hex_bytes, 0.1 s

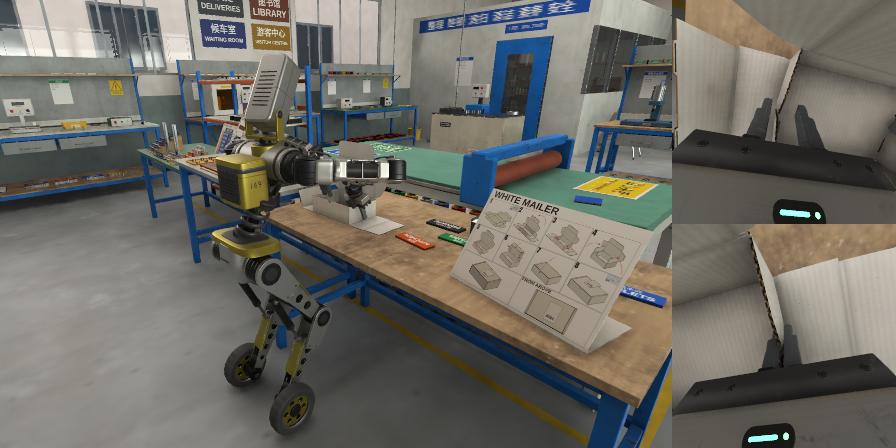R 115 556 1586, 31 91 27, 65 0 -76, 3. L -49 504 1778, 24 96 16, 65 -3 -76, 34. Base. Camera 576, 0 35 94, 100 1 0

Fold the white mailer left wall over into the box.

800800800800800800FFF81F79372478F77D7DAB1D800800800
